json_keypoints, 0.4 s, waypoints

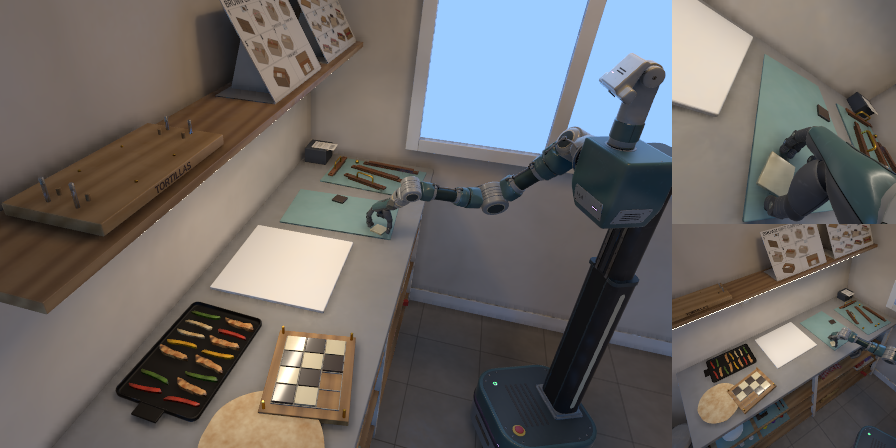R 624 -378 25, 1 1 -100, 70 -72 0, 62, tips 15 8 125, 24 86 125, 6 85 125, -10 40 66, -21 39 60. Base. Camera 1030 1125 1009, -13 -83 -53, -99 13 3
{"arm": {"points": [623.2, -378.3, 144.7, 595.2, -348.1, 24.7, 652.6, -407.1, 24.7], "thumb": [15.3, 8.1, 124.6], "index": [23.6, 85.6, 125.3], "middle": [6.3, 85.5, 125.5], "ring": [-9.7, 40.1, 65.8], "little": [-21.5, 38.6, 59.6]}, "base": [0.0, 0.0, 0.000]}

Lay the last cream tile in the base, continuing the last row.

{"arm": {"points": [623.4, -378.7, 140.9, 596.1, -349.3, 21.0, 651.8, -406.5, 20.9], "thumb": [15.4, 10.7, 124.6], "index": [23.6, 83.2, 125.2], "middle": [6.3, 82.9, 125.3], "ring": [-9.8, 40.1, 66.0], "little": [-20.6, 38.5, 60.1]}, "base": [0.1, 0.0, 0.000]}
